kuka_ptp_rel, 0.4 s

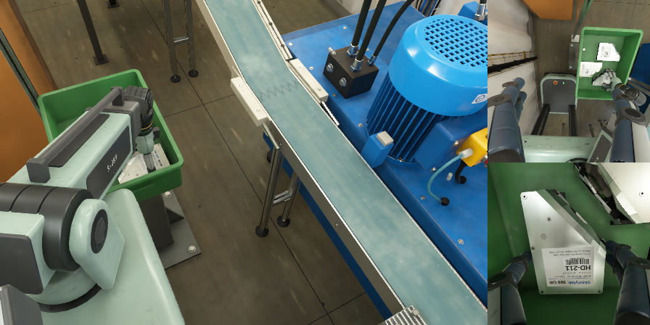R joints 31 63 55 4 -68 -32, 407 -361 623, -3 10 -99, 100 0 -3, 112, tips 0 -64 146, 12 63 147, -12 66 147. L joints -29 113 177 0 -113 119, 532 -96 1065, 0 0 -100, 0 -100 0, 126, tips 0 75 145, 12 -74 147, -12 -74 147. Torso joints 569. Camera -241 -299 1523, 49 -29 -82, -45 -89 5

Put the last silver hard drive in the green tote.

R: PTP_REL {A1 0.02, A2 5.86, A3 -21.5, A4 -0.15, A5 -5.83, A6 0.45}
R: GRIP(109.5)
R: SET_middle({middle_x 0.0, middle_y -2.4, middle_z 0.0})
